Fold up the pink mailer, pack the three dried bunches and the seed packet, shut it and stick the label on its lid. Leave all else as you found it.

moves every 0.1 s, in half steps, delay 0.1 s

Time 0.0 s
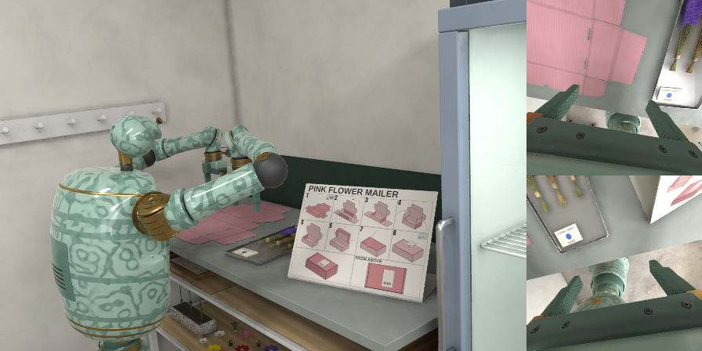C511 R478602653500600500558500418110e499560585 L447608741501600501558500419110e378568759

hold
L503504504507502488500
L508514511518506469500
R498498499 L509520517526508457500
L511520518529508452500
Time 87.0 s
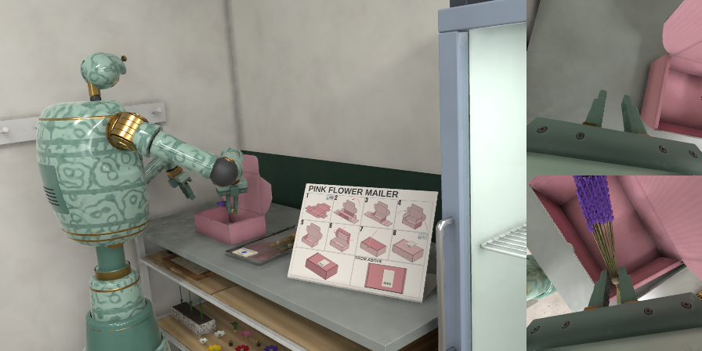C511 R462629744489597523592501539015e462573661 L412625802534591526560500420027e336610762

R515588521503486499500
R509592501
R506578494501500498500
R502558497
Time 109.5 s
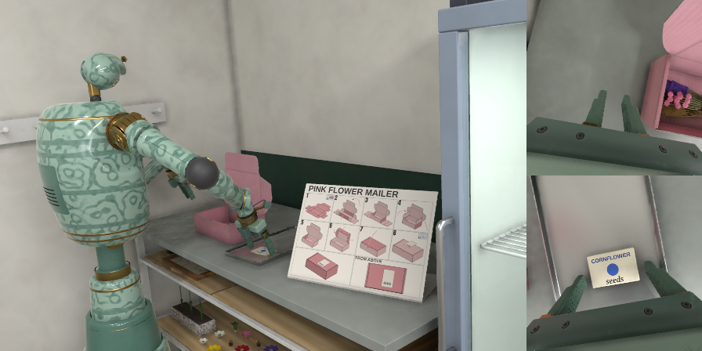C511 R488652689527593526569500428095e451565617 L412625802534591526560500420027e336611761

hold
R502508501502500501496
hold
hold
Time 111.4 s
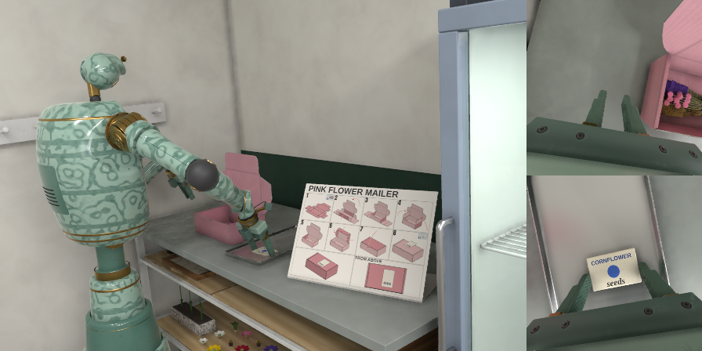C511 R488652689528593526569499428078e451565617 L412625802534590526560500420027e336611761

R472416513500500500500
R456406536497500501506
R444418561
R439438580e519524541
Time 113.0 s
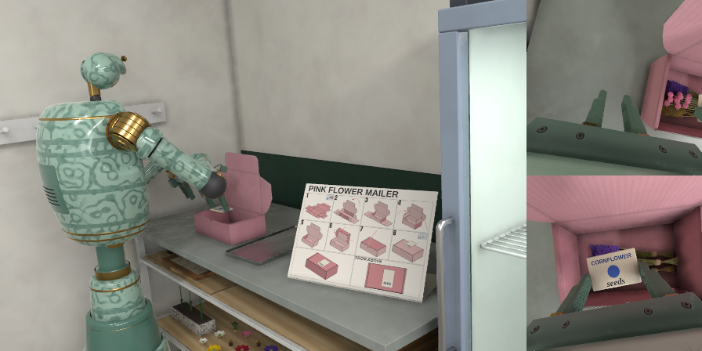C511 R446631763527593525569499428078e450586678 L412625802534591526560500420027e336610761

R497570512
R500552500e492510497
R500530496
R501510498
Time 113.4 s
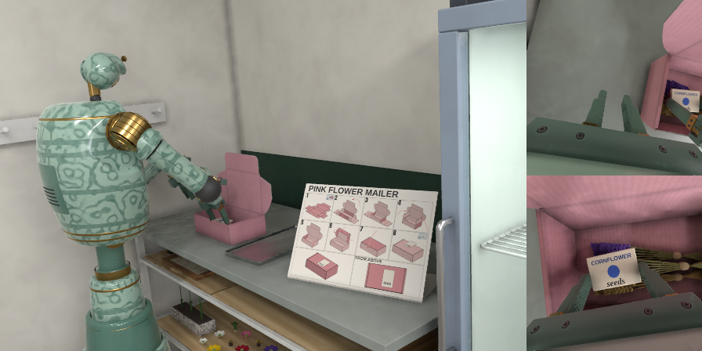C511 R445645766527593526570500428078e446590682 L412625802534591526560500420027e336611761

hold
hold
R501496498500502500512 L509492504499516497500
R501492498500502500515 L518482509499532494503e497496541
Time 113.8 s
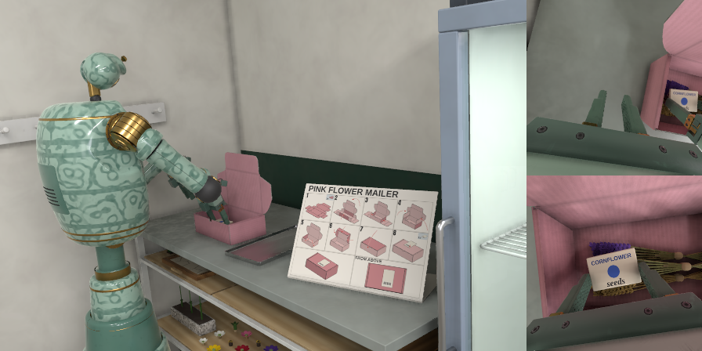C511 R446645766527593526569500428078e446590681 L412624802534590525559500419027e336611761

R500478500 L520480513500538493500
R498462499 L520480513498538492500
R493440496 L521478511498538492500
R495426490502496501492 L521478511499540490504
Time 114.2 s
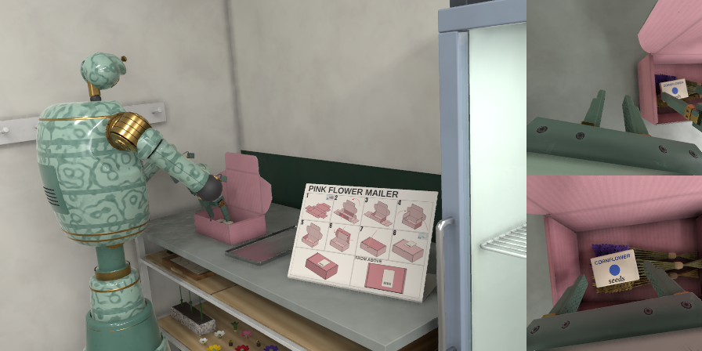C511 R445637765527593526569500428093e447588681 L417619805546588511530496405030e336609773

R514434471506476499500 L520480513499538490500
R537448450511456498493 L521478511498538492500
R551458435513446499500 L522478507500538493500
R556460431514444500493 L521480509500538493504
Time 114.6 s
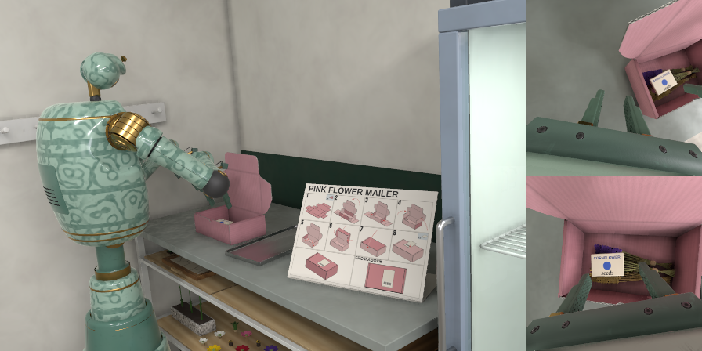C511 R450625758521591537583503445078e454584671 L422616808552585498504495400034e337606780

R559460426514446500500 L520480513498538492500
R563462424513450499494 L520480513499538490500
R566464423513452499500 L521478511499538490500e525478528
R570466424513454499493 L521478511498536492504e529474528
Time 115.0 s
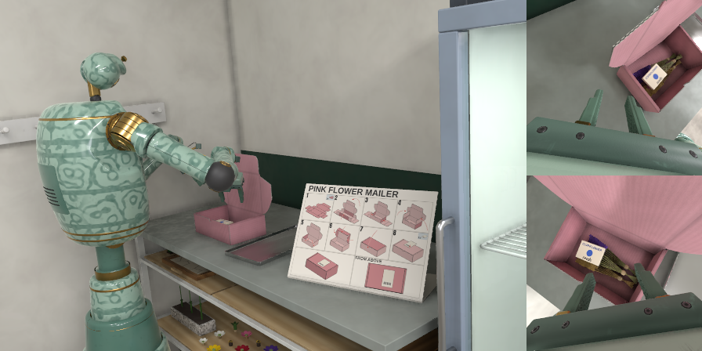C511 R464617742504586551598506482065e460573645 L426611810554582482475495403038e340602789

R573466430513452499500 L521480511500538493500e529470528
R577466440513448499493 L520480513500538493500
R585466460514446497500 L520480513498538492500
R595468482515448498494 L521480511499536490504
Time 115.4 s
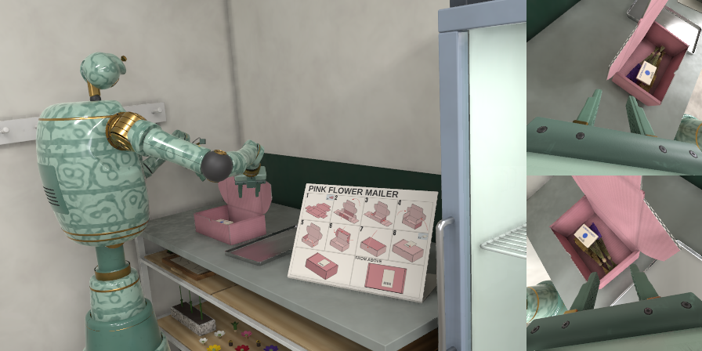C511 R481609727485581557598505520051e460562630 L431607813551579465447497415042e347595795

R596472502513452499500 L521480511501536491500
R593476514511458498500 L520480510500534493500
R560484514508472498500 L512486508499522494500
R519494507
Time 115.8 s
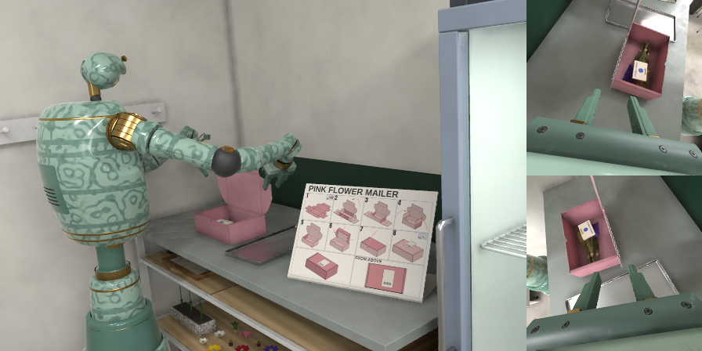C511 R502603728465575556585501552045e467561649 L436603815544575451426500433046e355585802

hold
hold
hold
hold
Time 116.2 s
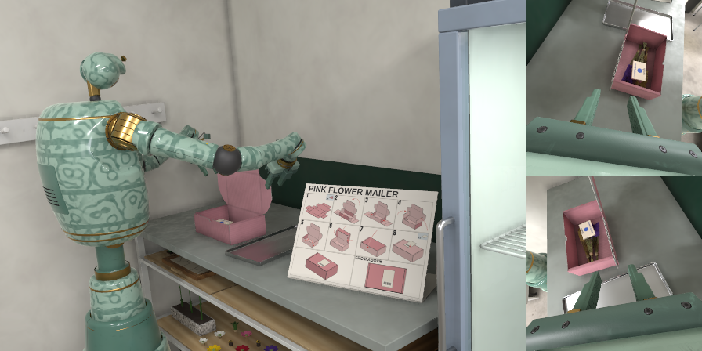C511 R502603728465575556585500553045e467561650 L436603815545575451426500433046e355585802

L499500502
R497500501 L499500502
hold
hold
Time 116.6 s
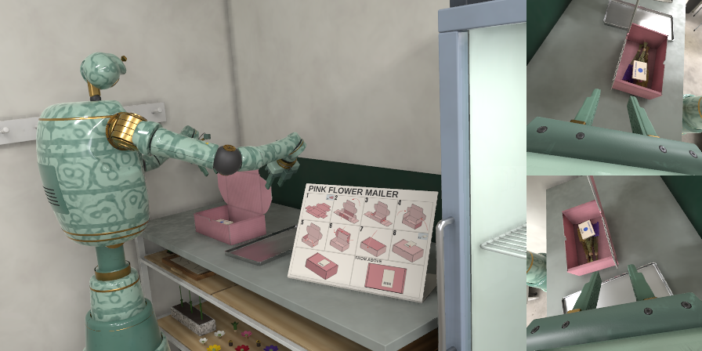C511 R502603728465575556585500553045e467562650 L436603815545575452426500433046e355585802

R490520515500500500497 L511520486502500501497
R481538530 L523540472
R478546534 L528548468500500500497
R478544531500500500478 L524542470500500500478e518514469
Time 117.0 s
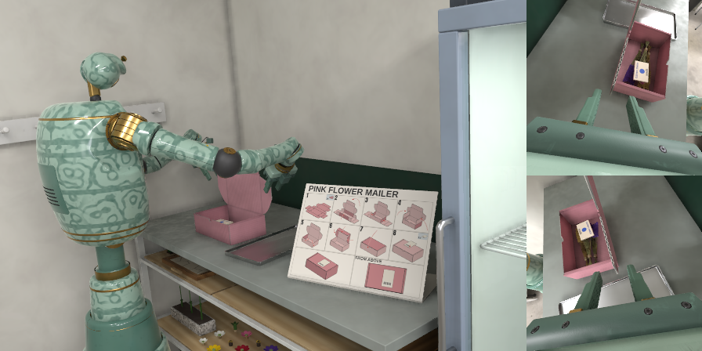C511 R499610733465575556585501553042e466565653 L440610811544576452426500433040e358587798

R484530521 L516528479
R492514509501500498480 L508514488500500500480
R494504501 L500504493
R494502498 L496502495
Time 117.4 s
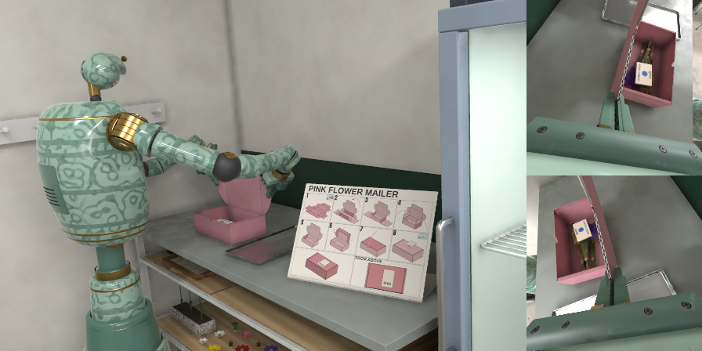C511 R496614736465575556585500553002e465568654 L442614808544576451426500433003e359588795

R494502501
L499502497
hold
hold
hold
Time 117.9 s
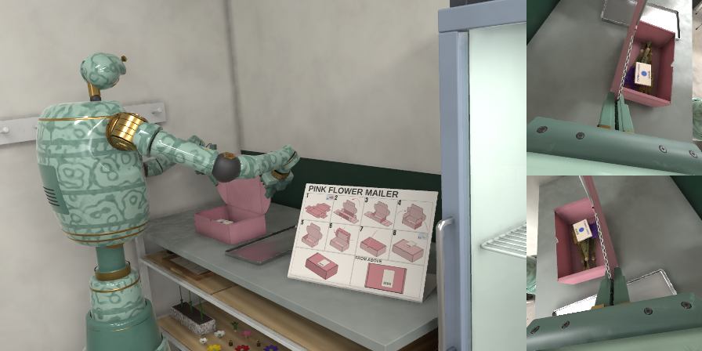C511 R496614735466575556585500553002e465568654 L442614808544576452426500433002e359588794

Le490498512
Le480494528
Le477490533
R496502502499502502500 L499502497500498500500e477490533
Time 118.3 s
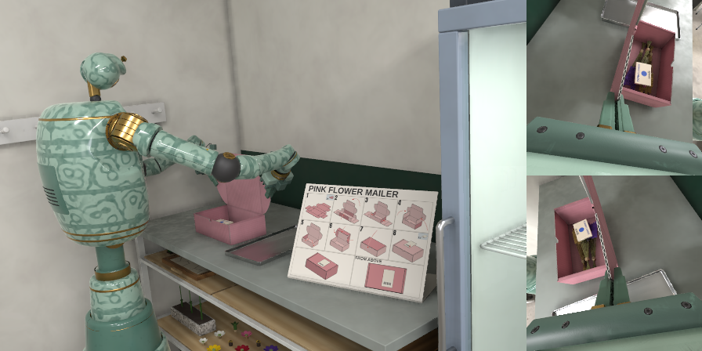C511 R496614735466575556585499553002e465568654 L442614808544576452426500433002e356587799

R493502503499518502500 L500504493500482500500e463506521
R491502503499538502500 L499502490500462500500
R486502503499550502500 L500502486500450500500
R486502503499554502500 L501502484500446500500
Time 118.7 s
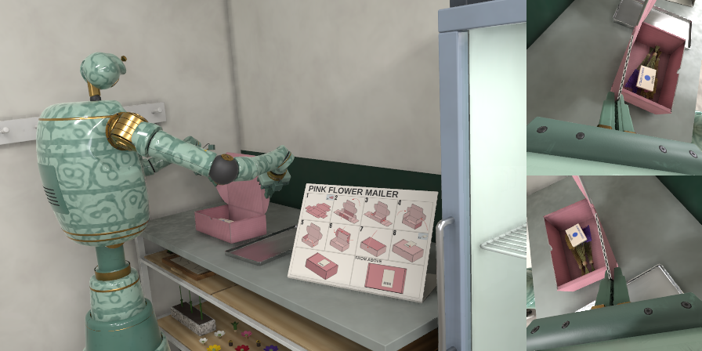C511 R495614735480575563595500531002e463568644 L441614807555576464445500417002e346591800

R486504507499554502500 L504504483500446500500
R485504512499554502500 L508504484500446500500
R485504512499554502500 L511504483499448502500
R484504514498554503500 L511504483499446502500e504530450
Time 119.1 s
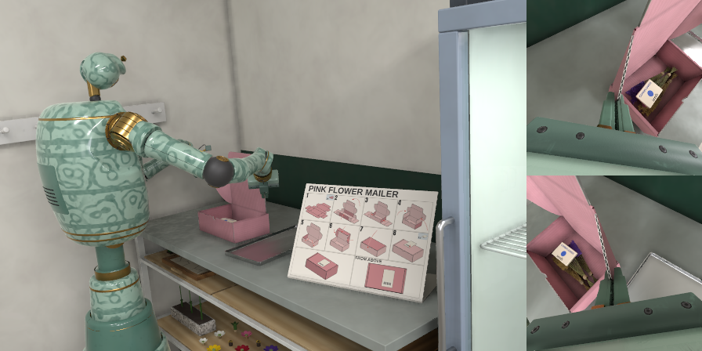C511 R493614737508575565599499489002e460567635 L442614804565576489483501401002e341599793

R485506516499552502500 L512506481499446497500
R486508517503552499500 L515506481500446496500
R485508519504554498500 L516508482502446494500
R487508520506554499500 L516508482502446494500
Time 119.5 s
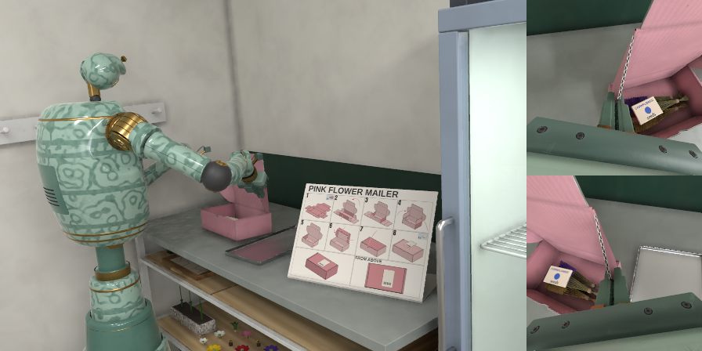C511 R490615740535573559587498450002e458573637 L445614800566573518524502403002e344604780

R490508522507552500500 L517510485500448493500
R494508525508550498500 L518510487501450491500
R494510525511548498500 L519510489501452491500
R495508523512546496500 L518512490502454489500e528492456
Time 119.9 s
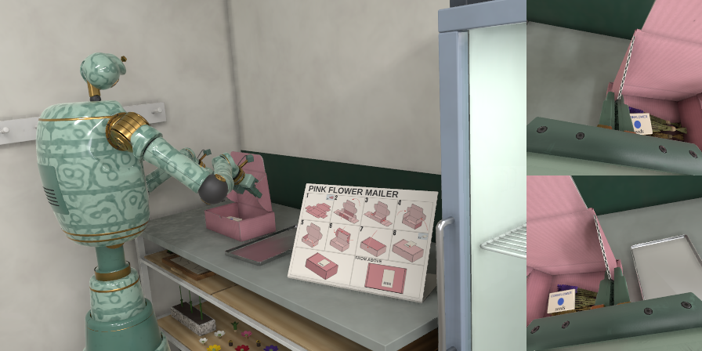C511 R488616745556568547565499424002e454582646 L448615797561568541555501417003e348606769

R499516516518532487500 L513516494507468481500e502500489
R506522509524514477500 L508524503517486473500e470510517
R511528502527502470500 L503530509524498470500e453514532
R512532500526496467500 L501532513528504468500
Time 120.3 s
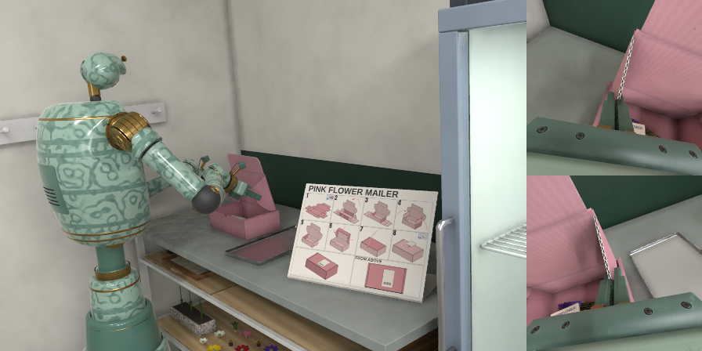C511 R488620748574549546552503414002e446592651 L451619796565549558568496427002e345607767

R516534501525494464500 L505534515529506469500
R518532502522492466500e485512490 L505532518528508471500
R512522500514494478500 L504522512519506481500
hold
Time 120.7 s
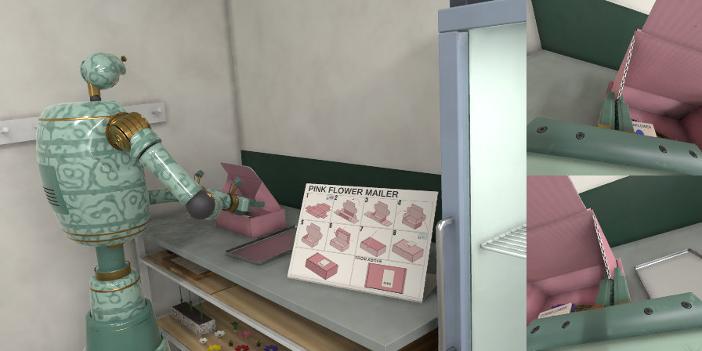C511 R491626749579523557558501419002e443595648 L453626798577524560562498421003e339608773

L498500503
R499502497
R500500500500500500500
hold
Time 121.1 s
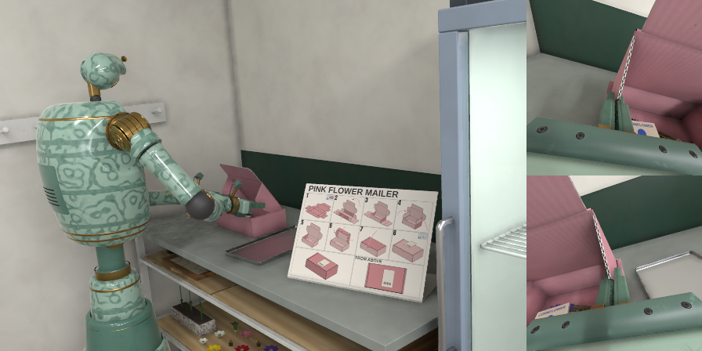C511 R491626749579522557558501419002e442595648 L453626798577523560562498421003e339608773

hold
hold
R501500498502500501516
hold
hold
